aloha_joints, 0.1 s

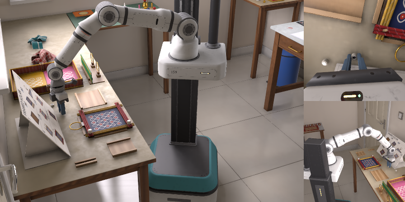R joints 65 69 69 0 42 -19, 342 -597 18, 0 1 -100, 72 69 0, 19. Torso joints 573. Base. Camera 1871 86 1037, -85 -12 -52, -13 99 -2
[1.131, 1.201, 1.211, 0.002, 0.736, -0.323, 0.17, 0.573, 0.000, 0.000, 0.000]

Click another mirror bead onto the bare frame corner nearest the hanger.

[1.126, 1.144, 1.261, 0.002, 0.741, -0.319, 0.00, 0.573, 0.000, 0.000, 0.000]
